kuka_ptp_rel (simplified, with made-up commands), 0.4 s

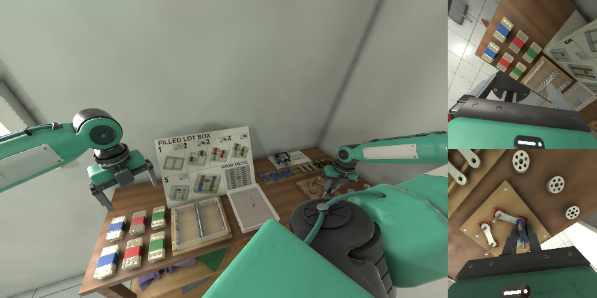R joints 56 129 -99 104 106 -51 24, 111 -745 28, 0 1 -100, -83 -56 -1, 23. L joints 99 11 -84 98 99 -96 88, 497 -64 235, 0 0 -100, 0 -100 0, 110. Torso joints 540. Base. Camera 117 -63 588, 59 -56 -58, -69 -73 0

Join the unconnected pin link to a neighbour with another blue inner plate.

R: PTP_REL {A1 -0.69, A2 1.97, A3 3.05, A4 0.82, A5 1.13, A6 -2.62, A7 -0.58}
L: PTP_REL {A1 0.00, A2 0.04, A3 0.01, A4 0.05, A5 0.00, A6 0.01, A7 0.01}
